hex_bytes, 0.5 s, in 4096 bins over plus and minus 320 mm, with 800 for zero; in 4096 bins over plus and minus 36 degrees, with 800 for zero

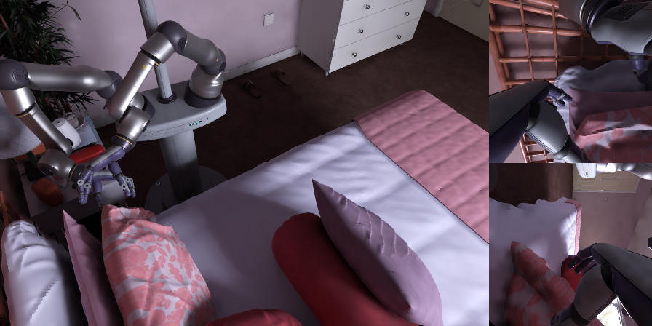R -448 1043 704, 51 56 -66, 81 -5 59, 89, tips 17 -1 137, 27 104 138, 6 104 138, -17 105 134. L -426 890 622, 16 57 -80, 93 17 31, 106, tips 17 12 136, 28 -115 137, 6 -116 138, -18 -116 134. Camera 1264, 0 77 64, 100 1 0

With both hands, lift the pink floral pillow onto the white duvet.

80D80D8B18008008007DD80087D8017F57767FB80078D80180B79080084F8388C380080080042380178D8077F686E80780087380080A875801
